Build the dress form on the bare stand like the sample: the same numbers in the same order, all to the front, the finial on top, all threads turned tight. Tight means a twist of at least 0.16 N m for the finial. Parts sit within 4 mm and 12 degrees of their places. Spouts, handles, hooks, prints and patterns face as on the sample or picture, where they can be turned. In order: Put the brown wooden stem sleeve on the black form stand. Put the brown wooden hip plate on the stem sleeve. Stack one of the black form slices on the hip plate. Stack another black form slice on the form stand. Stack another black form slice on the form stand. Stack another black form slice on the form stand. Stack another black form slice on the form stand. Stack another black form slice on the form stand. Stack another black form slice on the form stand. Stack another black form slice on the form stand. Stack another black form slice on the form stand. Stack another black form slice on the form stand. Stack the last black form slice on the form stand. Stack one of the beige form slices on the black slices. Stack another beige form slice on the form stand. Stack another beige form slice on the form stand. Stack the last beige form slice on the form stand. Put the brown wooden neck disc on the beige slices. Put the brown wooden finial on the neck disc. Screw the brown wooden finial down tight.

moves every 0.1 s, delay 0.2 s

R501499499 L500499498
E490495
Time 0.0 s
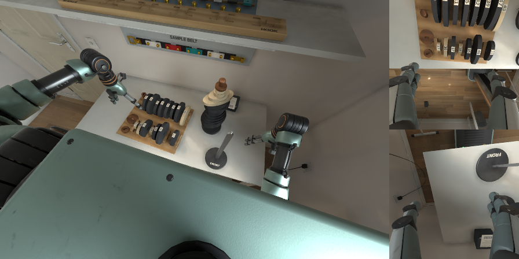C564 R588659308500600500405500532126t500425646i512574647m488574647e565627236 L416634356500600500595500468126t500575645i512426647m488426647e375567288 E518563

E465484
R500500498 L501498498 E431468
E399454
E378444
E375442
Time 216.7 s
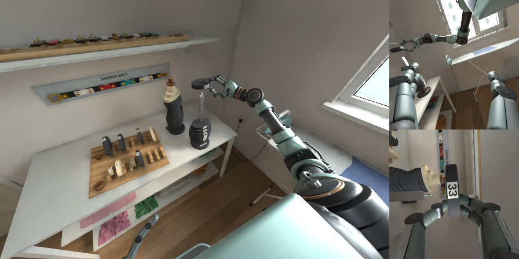C543 R523573417421500562500400500016t500483645i512515647m488516646e597599311 L482618262583495556553540425126t500575645i512426647m488426647e462611156 E474543

R500508501501500501500
R501518503501500502500
R501523504500500502500
R501519504500500502500
R501511502
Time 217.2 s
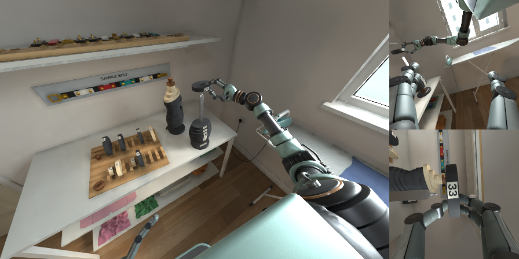C543 R523578418421499562502400500016t500483645i512515647m488516646e596600311 L482618262583495556553540425126t500575645i512426647m488426647e462611156 E474543

R500503499
hold
hold
hold
hold
R499500499500499500500
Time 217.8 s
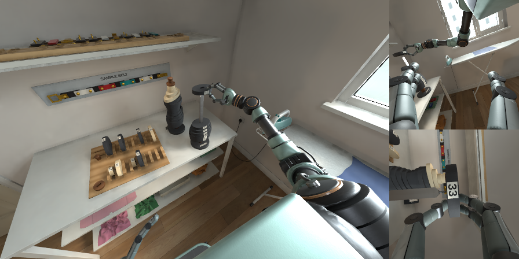C543 R523583419421497562503400500016t500483645i512515647m488516646e594603310 L482618262583495556553540425126t500575645i512426647m488426647e462611156 E474543

R499502499
R500505498
R500508498
R500509498
R499509498
R499508498
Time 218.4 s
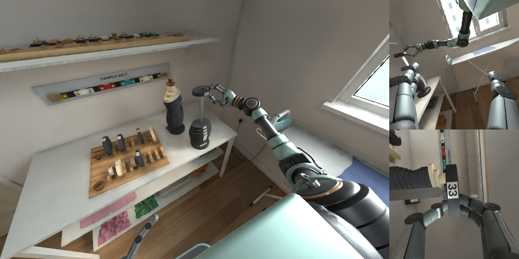C543 R523585419421498561503400500016t500483645i512515647m488516646e593604310 L482618262583495556553540425126t500575645i512426647m488426647e462611156 E474543

R499507499
R500506499
R500505498
R500503498
hold
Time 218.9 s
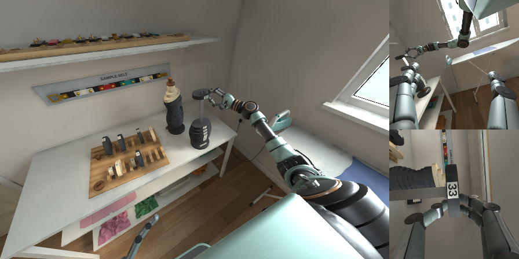C543 R523590420421498561503400500016t500483645i512515647m488516646e592605309 L482618262583495556553540425126t500575645i512426647m488426647e462611156 E474543

hold
hold
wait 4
R500507499
R500518499
R500530498
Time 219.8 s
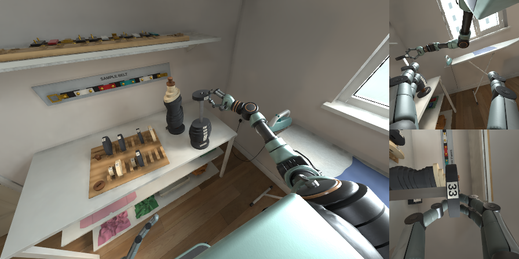C543 R523591419421498561503400500016t500483645i512515647m488516646e592606309 L482618262583495556553540425126t500575645i512426647m488426647e462611156 E474543

R499536498
R500541498
R499543498
R499543499
R499541499
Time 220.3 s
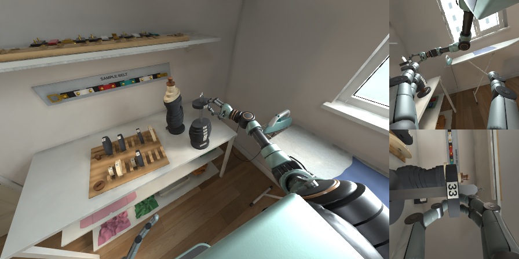C543 R523605420421497561503400500016t500483645i512515647m488516646e588611306 L482618262583495556553540425126t500575645i512426647m488426647e462611156 E474543

R500535498
R500528498
R500519498
R500512499
R500505499
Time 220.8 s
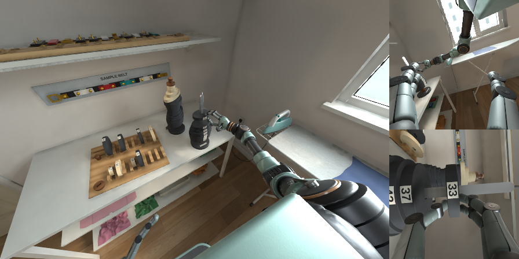C543 R524628419421497561503400500016t500483645i512515647m488516646e580615306 L482618262583495556553540425126t500575645i512426647m488426647e462611156 E474543

hold
hold
Rt500520491i500481492m500483493
Rt500507498i500493498m500494498
R503500496t500499500i500501500m500501500
R506503494t500498500i500502500m500502500
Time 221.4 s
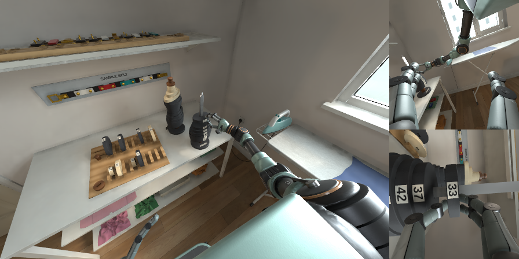C543 R524632419421498561503400500016t500482645i512515647m488516646e578615307 L482618262583495556553540425126t500575645i512426647m488426647e462611156 E474543

R508506493t500497500i500503500m500503500
R508506493t500497500i500504500m500504500
R507506493i500503500
R506506494m500502500
R506507494
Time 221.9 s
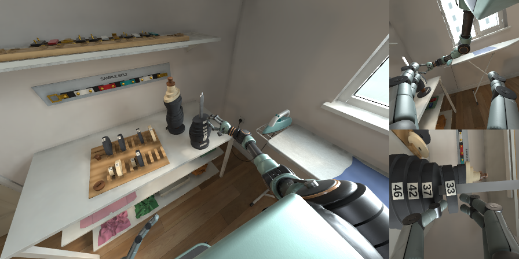C543 R527634417421498561503400500024t500478645i512519647m488520647e580615305 L482618262583495556553540425126t500575645i512426647m488426647e462611156 E474543

R506507494i500503500m500501500
R509503491
R515498487
R521493482t500499500m500501500
R521489477501498500500
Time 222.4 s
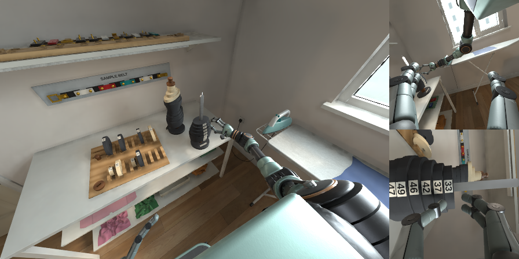C543 R530638414421498561503400500027t500477645i512522647m488521647e583616302 L482618262583495556553540425126t500575645i512426647m488426647e462611156 E474543

R505483472501493499500
R485479468500487497500
R470479466500484494500
R465483467500483492500
R467489471500484491500
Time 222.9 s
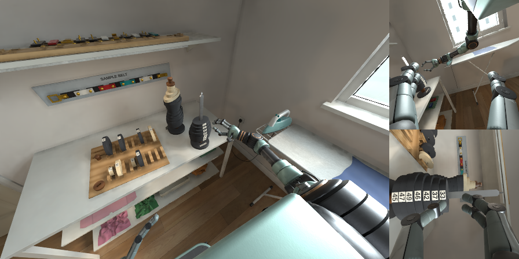C543 R532631400414500551500400500029t500476645i512523647m488522647e596613295 L482618262583495556553540425126t500575645i512426647m488426647e462611156 E474543

R472494476500486491500
R479496482500490492500
R486498488501493493500
R493499494
R497499497
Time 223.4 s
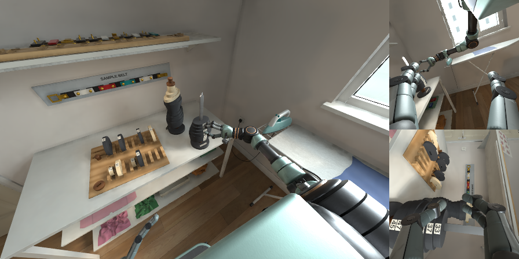C543 R518627387406514529484401498029t500476645i512523647m488522647e598612294 L482618262583495556553540425126t500575645i512426647m488426647e462611156 E474543

hold
hold
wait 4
B500500503
B502500513
B504501528
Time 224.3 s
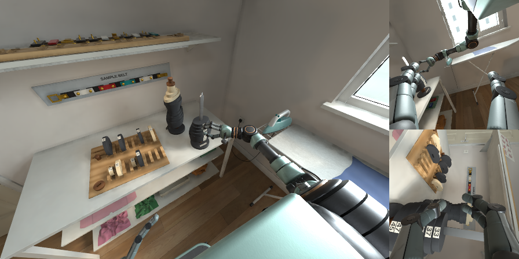C543 R517627386405516528483402497029t500476645i512523647m488522647e597612295 L482618262583495556553540425126t500575645i512426647m488426647e462611156 E474543

B506503543
B508504555
B509504564
B510504571
B510505574
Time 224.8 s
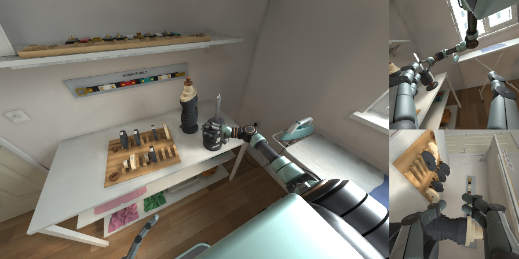C543 R517627386405516528483402497029t500476645i512523647m488522647e597612295 L482618262583495556553540425126t500575645i512426647m488426647e462611156 E474543

B510505574
B509505571
B509504565
B508504556
B506503543
